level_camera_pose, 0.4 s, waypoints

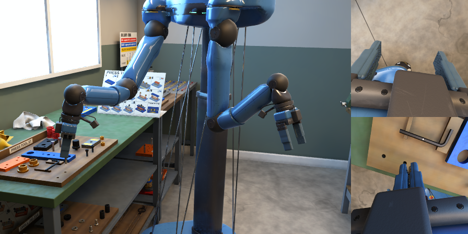R -398 441 1166, -20 98 -6, -28 1 96, 7. L 434 378 1145, 29 92 -27, -70 0 -72, 94. Base. Camera 1376, 0 24 97, 100 -2 0
R401610541480598494472501596007 L609595536529592473430500428094 B500500500

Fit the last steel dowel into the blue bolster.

R400599576474596488483508598000
